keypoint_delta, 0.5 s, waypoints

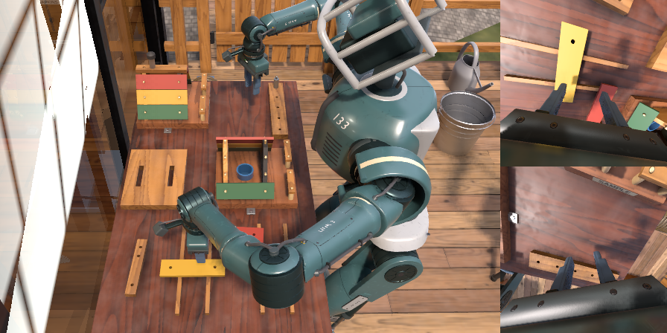R 25 991 1303, 0 100 0, -52 0 85, 38. L -101 1025 710, 0 98 19, -2 -19 98, 62. Base. Camera 1098, 1 72 69, 100 -2 0

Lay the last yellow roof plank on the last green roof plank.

R500500500 L478524491500519458500489456 B500500500
